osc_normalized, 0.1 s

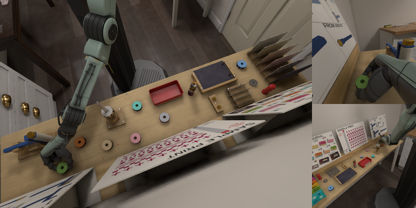R -69 -762 29, 23 -65 -72, -94 -33 0, 28, tips 20 23 149, 20 86 150, 8 53 82, -14 49 74. Base. Camera 359 -653 740, -12 34 -93, 97 22 -4

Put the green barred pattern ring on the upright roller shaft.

[0.019, 0.028, 0.076, 0.002, 0.000, 0.016, 0.77, 0.000, 0.000, 0.000, 0.000, 0.000, 0.000, 0.000, 0.000, -0.008, 0.000, 0.007, -0.011, 0.000, 0.000, 0.000]
